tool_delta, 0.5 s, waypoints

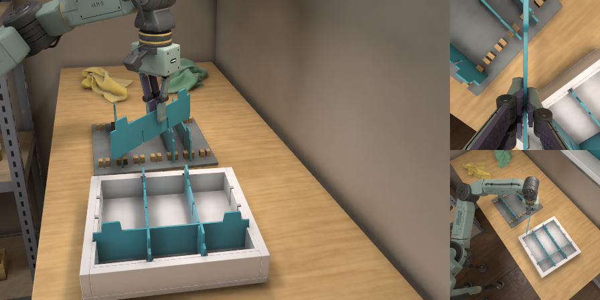R -128 367 889, 0 100 1, 86 0 -50, 3. Camera 1379, 2 45 89, 100 -4 0

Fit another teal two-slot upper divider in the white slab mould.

R403600505499499567497
